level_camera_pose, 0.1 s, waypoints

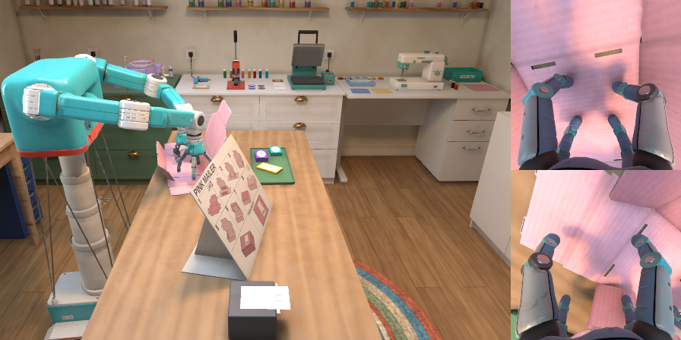R -233 730 1521, 0 100 0, 0 0 100, 126, tips 0 -70 123, 69 0 123, 0 70 123, -70 0 123. L -302 759 1699, -1 100 1, 67 0 75, 65, tips 0 39 122, 49 0 123, 0 -39 122, -35 0 121. Base. Camera 773, 0 43 90, 100 -1 0
R442682630500600500500500600126t500500500i500500500m500500500r500500500 L424690675499600501567500575065t500500500i500500500m500500500r500500500 B500500500

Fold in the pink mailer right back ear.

R441682627499600500501500600125m500500499 L424693675499600500567501574076t500507502i496500501m500494502r492500502
